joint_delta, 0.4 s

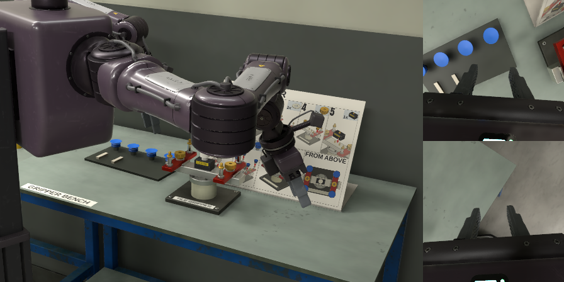R joints 100 96 -99 133 -80 -23 -26, 393 -404 183, 37 -20 -91, -49 -87 0, 43. L joints 114 56 -123 120 -64 -5 -39, 455 226 143, 21 -4 -98, -17 -98 1, 52. Torso joints 765. Base. Camera -486 -1145 714, 61 71 -35, 77 -64 3

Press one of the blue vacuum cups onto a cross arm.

R500499500499500499501500 L485689489500505416413500
